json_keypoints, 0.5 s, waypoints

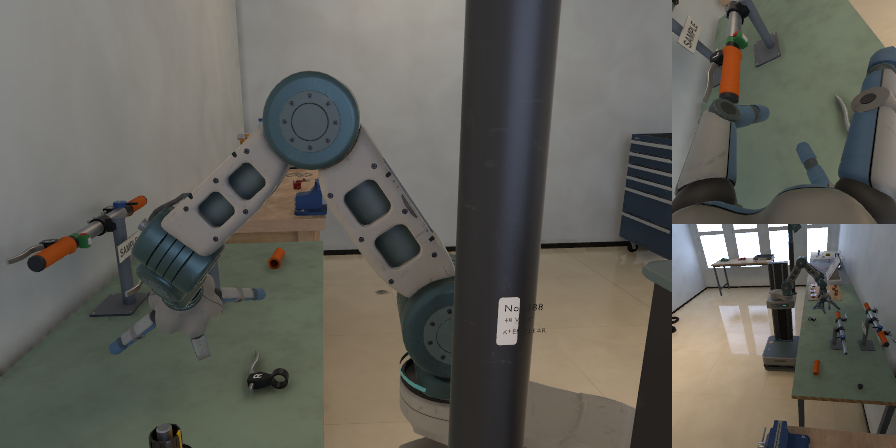R 438 505 116, 74 15 -65, -57 -38 -73, 59, tips 0 -39 158, 124 0 138, 0 39 158, -124 0 138. Base. Camera -364 277 496, 97 -3 -26, -4 -100 -2
{"arm": {"points": [349.1, 486.7, 194.8, 460.5, 519.9, 145.1, 415.4, 490.1, 87.2], "thumb": [0.0, -39.2, 157.6], "index": [123.8, 0.0, 138.4], "middle": [0.0, 39.0, 157.6], "ring": [-123.7, 0.0, 138.5]}, "base": [0.0, 0.0, 0.000]}

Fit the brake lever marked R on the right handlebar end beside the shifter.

{"arm": {"points": [385.8, 433.7, 210.1, 462.1, 449.0, 110.5, 389.0, 433.7, 83.8], "thumb": [0.0, -38.5, 157.6], "index": [123.8, 0.0, 138.2], "ring": [-123.6, 0.0, 138.2]}, "base": [-0.1, 0.0, 0.001]}
